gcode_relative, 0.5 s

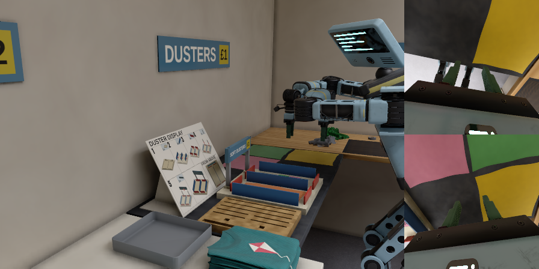R 526 -90 148, 0 0 -100, 0 -100 0, 50. L 354 -90 149, 0 0 -100, 1 -100 0, 50. Base. Camera 96 1727 551, 46 -86 -21, -89 -46 -1

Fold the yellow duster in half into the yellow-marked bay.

M100 (base) -0.9 -63.1 0.1
